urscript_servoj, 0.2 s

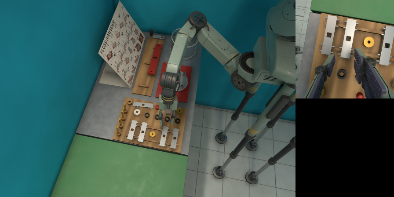R joints 38 108 -84 123 -66 68 -16, 567 243 887, -6 30 -95, 98 17 -1, 40. Torso joints 609. Base. Camera 534 832 2009, 11 -52 -84, -98 -21 0
servoj([0.6712, 1.8867, -1.4687, 2.1477, -1.1578, 1.1880, -0.2874])
rq_move(171)
set_torso([0.609])
set_base([0.000, 0.000, 0.0000])

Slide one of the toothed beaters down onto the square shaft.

servoj([0.6084, 1.9064, -1.5292, 2.1598, -1.2396, 1.0828, -0.0827])
